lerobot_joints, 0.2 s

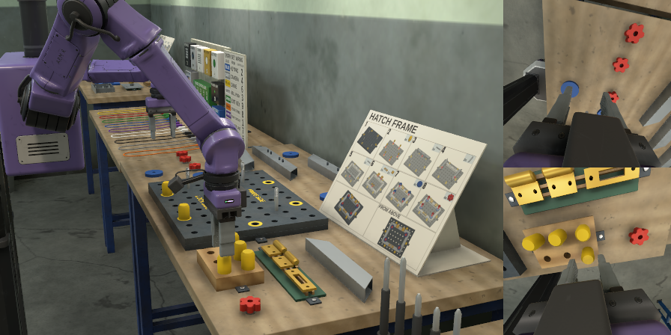R joints 163 38 -26 118 -32 -42 6, 371 -462 905, 0 0 -100, 4 -100 0, 40. L joints 148 95 31 119 50 111 -99, 399 415 941, 0 0 -100, 100 2 0, 55. Torso joints 753. Base. Camera 98 -1551 1384, 28 92 -27, 95 -30 -1
{"right_j1.pos": 163.4, "right_j2.pos": 38.0, "right_j3.pos": -26.2, "right_j4.pos": 117.7, "right_j5.pos": -32.0, "right_j6.pos": -41.9, "right_j7.pos": 6.1, "right_grip.pos": 43, "left_j1.pos": 148.2, "left_j2.pos": 95.1, "left_j3.pos": 30.7, "left_j4.pos": 118.8, "left_j5.pos": 49.6, "left_j6.pos": 111.0, "left_j7.pos": -98.5, "left_grip.pos": 59, "t1.pos": 752.9, "forward.pos": 0.0, "left.pos": 0.0, "turn_left.pos": 0.0}

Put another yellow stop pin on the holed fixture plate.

{"right_j1.pos": 162.4, "right_j2.pos": 37.9, "right_j3.pos": -26.3, "right_j4.pos": 117.5, "right_j5.pos": -32.3, "right_j6.pos": -40.8, "right_j7.pos": 5.8, "right_grip.pos": 43, "left_j1.pos": 148.2, "left_j2.pos": 95.1, "left_j3.pos": 30.7, "left_j4.pos": 118.8, "left_j5.pos": 49.5, "left_j6.pos": 111.0, "left_j7.pos": -98.6, "left_grip.pos": 59, "t1.pos": 752.9, "forward.pos": 0.0, "left.pos": 0.0, "turn_left.pos": 0.0}
